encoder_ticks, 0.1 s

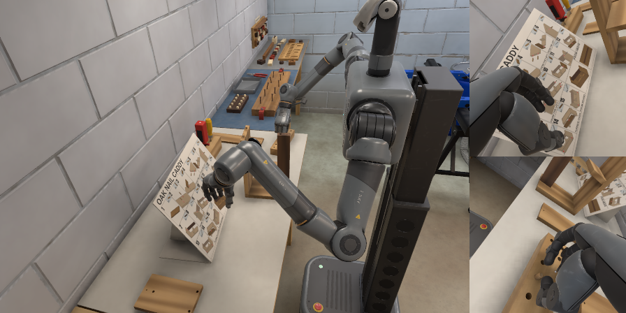R joints 22 97 -68 96 -32 47 65, 384 -375 60, -1 0 -100, 17 98 0, 7, tips 17 30 108, 25 62 109, 6 44 74, -13 40 66. L joints 4 37 16 128 63 -96 -17, 476 320 237, 0 0 -100, -76 65 0, 41, tips 17 -18 123, 26 -75 125, 6 -75 125, -15 -75 121. Torso joints 758. Base. Camera 189 993 892, 27 -78 -57, -96 -27 -8
2293,3152,1276,3143,1687,2579,2789,7,17,30,108,25,62,109,6,44,74,-13,40,66,2090,2474,2225,3508,2766,950,1854,41,17,-18,123,26,-75,125,6,-75,125,-15,-75,121,758,0,0,2048

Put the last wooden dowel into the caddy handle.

2290,3145,1275,3139,1686,2575,2785,7,17,30,108,26,62,109,6,44,74,-13,40,66,2090,2474,2225,3509,2766,950,1854,41,17,-17,123,26,-75,125,6,-75,125,-15,-75,121,758,0,0,2048
